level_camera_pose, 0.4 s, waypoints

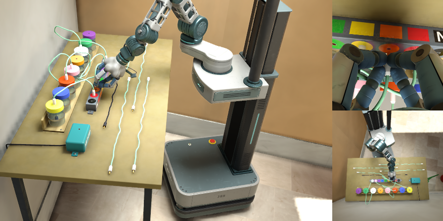R -250 972 1446, -63 77 -2, -49 -42 -76, 13, tips 0 -13 155, 11 0 154, 0 18 157, -18 0 156. Base. Camera 1049, 4 61 79, 100 -6 0
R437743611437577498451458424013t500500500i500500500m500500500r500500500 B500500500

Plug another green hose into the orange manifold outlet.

R437746611437578499450458424000t500500499i500500499m500491496r508500496
